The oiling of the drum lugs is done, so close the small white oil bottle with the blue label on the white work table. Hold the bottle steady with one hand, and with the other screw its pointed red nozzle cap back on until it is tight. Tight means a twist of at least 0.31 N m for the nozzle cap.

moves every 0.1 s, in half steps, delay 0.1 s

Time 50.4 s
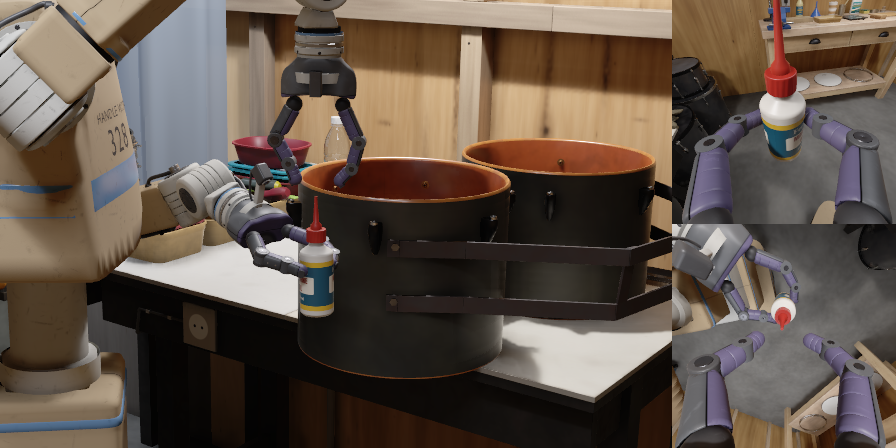C515 R494576590500600500600500491040t500472646i500528647e476493537 L493606591566526429427500432035t500525645i500474645e404613668

hold
L498498500
L500500500
hold
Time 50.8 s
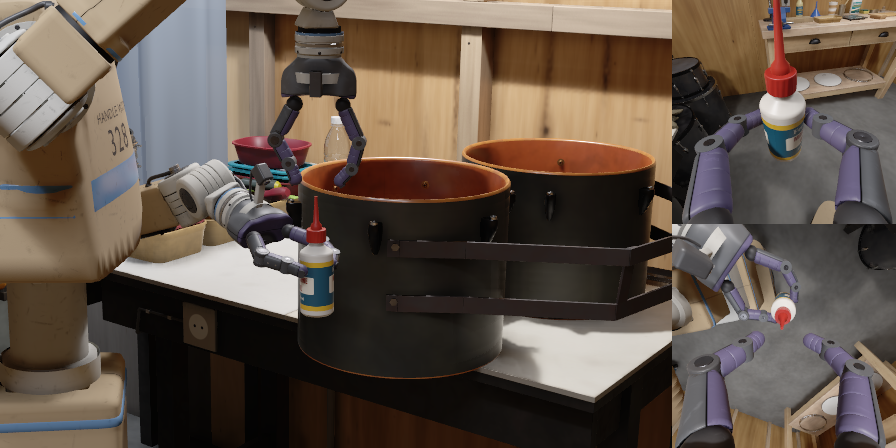C515 R494576590500600500600500491040t500472646i500528647e476493537 L493606591566526429427500432035t500525645i500474645e404613669

hold
hold
R496516498500498500500t500503500i500495499
R496534500498496500500t500509498i500485496
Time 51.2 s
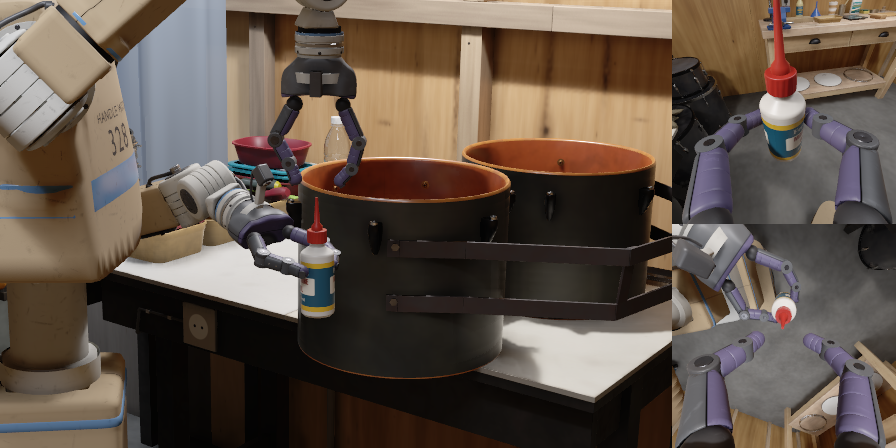C515 R494577590500600500600500492038t500472646i500527647e476494538 L493606591566526429427500432035t500525645i500474645e404613669

R498546500498494498500t500504499i500493498
R498550500500492496500t500498501i500503501
R496548500500492498500
R496540500500494498500t500497501
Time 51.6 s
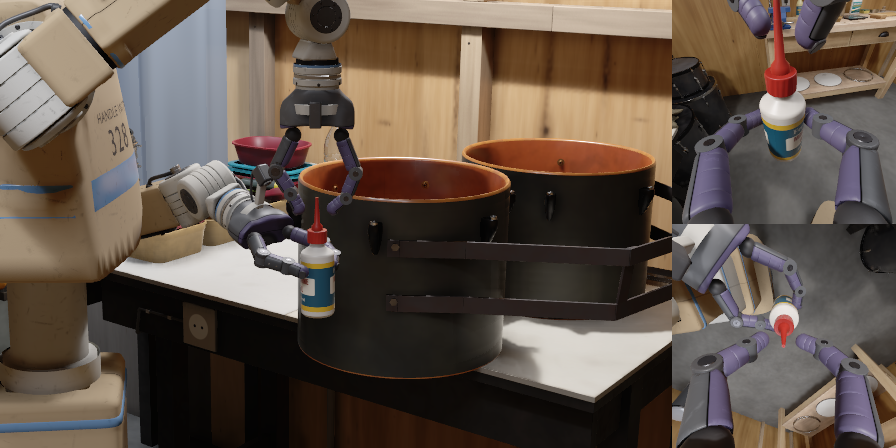C515 R494589591501600499600499497034t500474646i500524646e479499540 L493606591566526429427500432035t500525645i500474645e404613669

R496530500500494498500
R496524498
R498512498500498500500
hold
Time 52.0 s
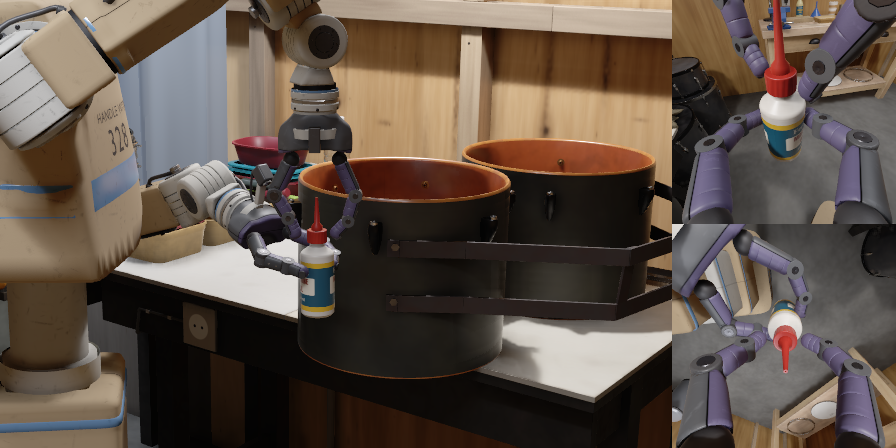C515 R494594591501600498600499500035t500474646i500526646e481502541 L493606591566526429427500432035t500525645i500474645e404613669

hold
Rt500505500i500495500
hold
Rt500505500i500495500
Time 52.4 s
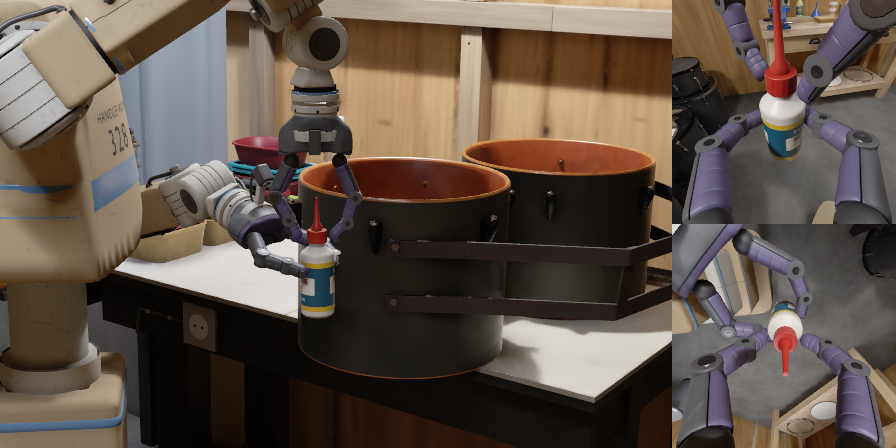C515 R494594591501600498600499500029t500477646i500523647e481502541 L493606591566526429427500432035t500525645i500474645e404613669

Rt500505500i500495500
Rt500505500i500495500
Rt500505500i500495500
Rt500506498i500491497
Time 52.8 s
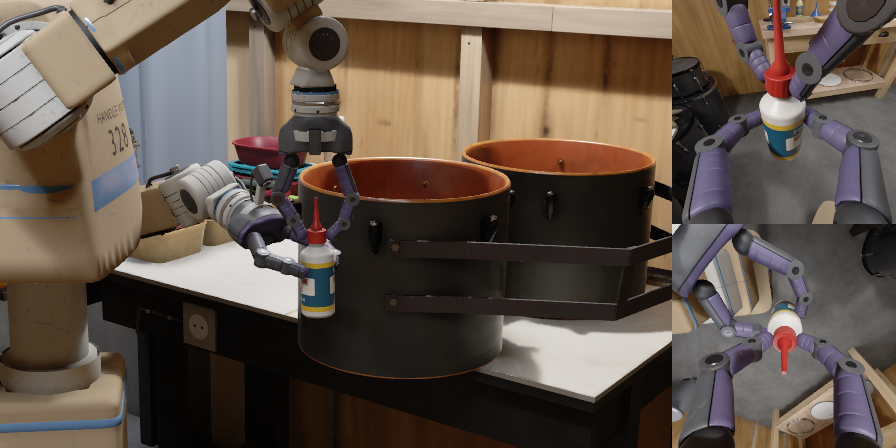C515 R494594591501600498600499500022t500482646i500520647e481502541 L493606591566526429427500432035t500525645i500474645e404613669

Rt500518492i500473487
Rt500528484i500458474
Rt500531482i500455470
Rt500531482i500455470
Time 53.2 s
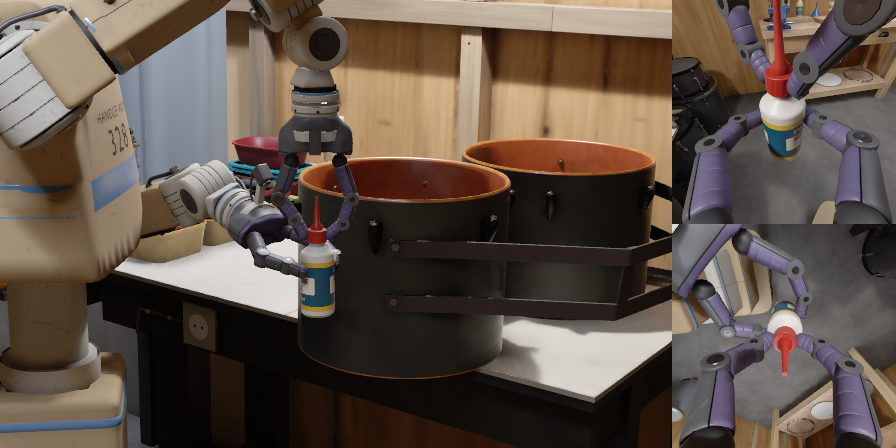C515 R494594591501600498600499500018t500484645i500518646e481502541 L493606591566526429427500432035t500525645i500474645e404613669

L498498498
hold
hold
L498498498
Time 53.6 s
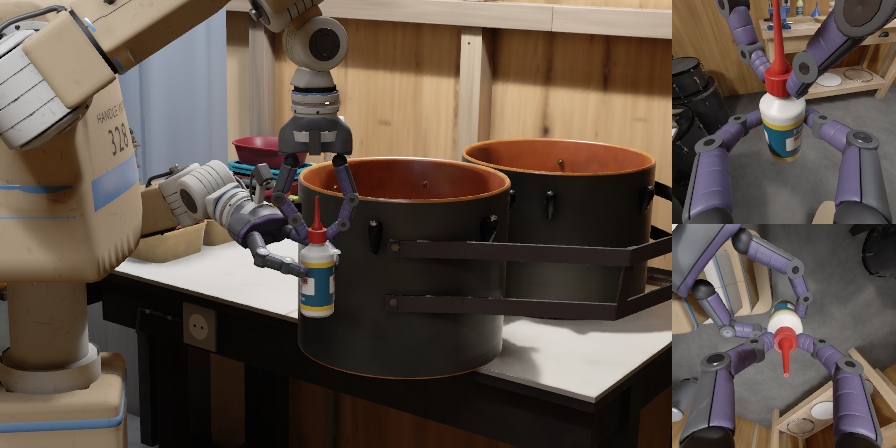C515 R494594591501600498600499500017t500484645i500518646e481502541 L493606591566526429427500432035t500525645i500474645e404613669

R498496498500506498500
R498496498500544498500
R498496498502586498500
R500498498502606498500
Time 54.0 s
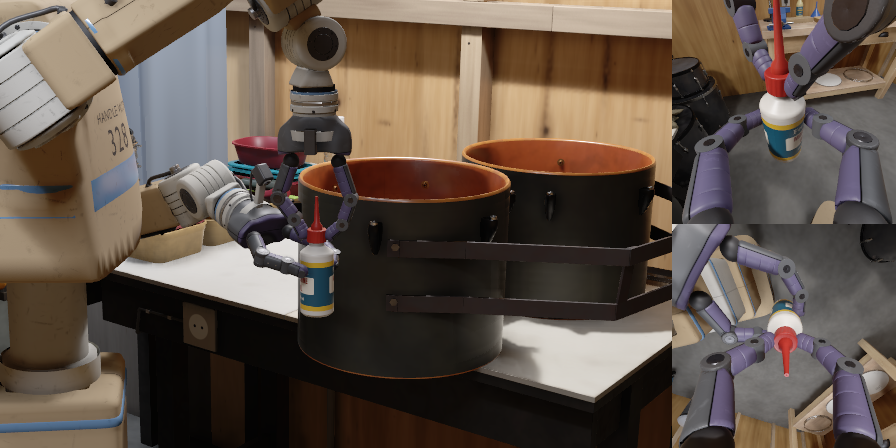C515 R494594591502600498591497458017t500484645i500518646e482504541 L493606591566526429427500432035t500525645i500474645e404613669

R498498498502606498500
R498496498502606498500
R498496496504608498500e504506498
R498498496502608498500e496494500
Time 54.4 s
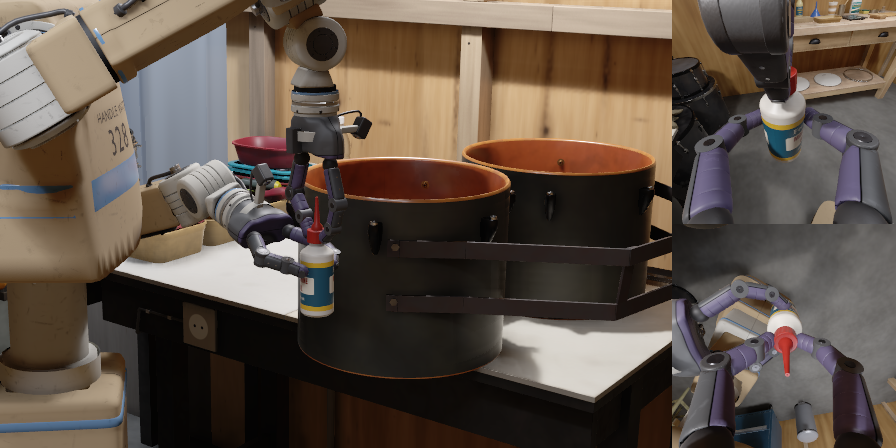C515 R494594591502600498543498410017t500484645i500518646e484507541 L493606591566526429427500432035t500525645i500474645e404613669

R498498498502608498500
R498496498502608498500e500500502
R498498496502608498500e500500500
R496498496502608498500e498498500
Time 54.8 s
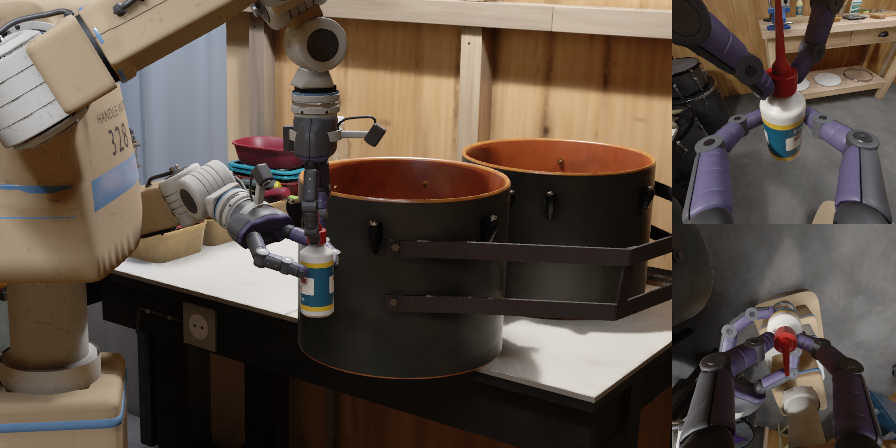C515 R494594591502600498465499406017t500484645i500518646e484507541 L493606591566526429427500432035t500525645i500474645e404613669

R496498498502608498500
R498496498502606498500e500500500
R498496498504608498500e500498500
R498496496502610498500e498496500
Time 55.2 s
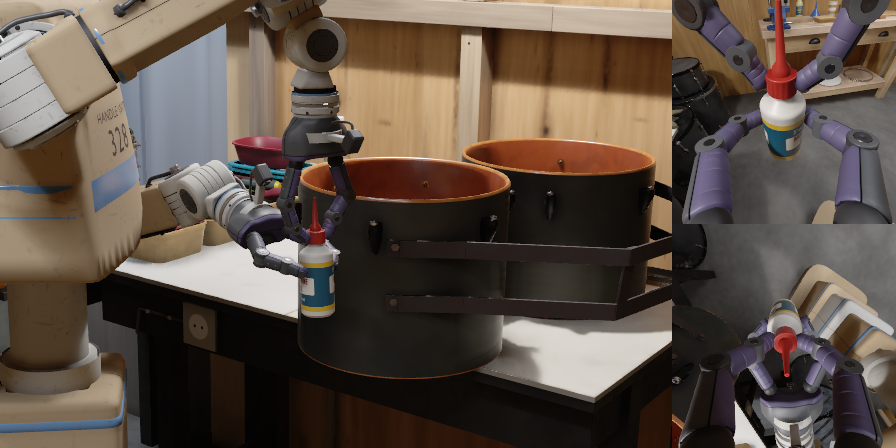C515 R494594591502600498405502470017t500484645i500518646e484507541 L493606591566526429427500432035t500525645i500474645e404613669

R498498496502606500500e500502500
R498498498502606498500e498498500
R496496498502608498500
R496496498502606498500e500500500
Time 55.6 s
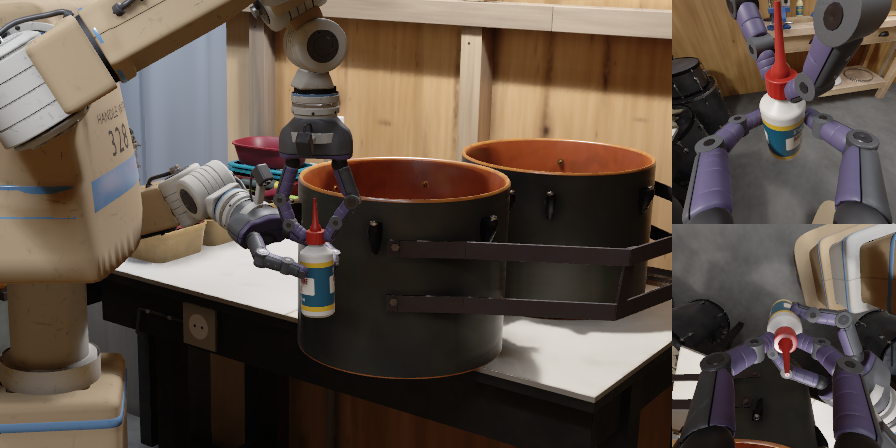C515 R494594591502600498408503539017t500484645i500518646e484507541 L493606591566526429427500432035t500525645i500474645e404613669

R498498498504606498500
R498496498504608498500e500498500
R498496498504610500500e498496500
R498496498502608500500e498496500
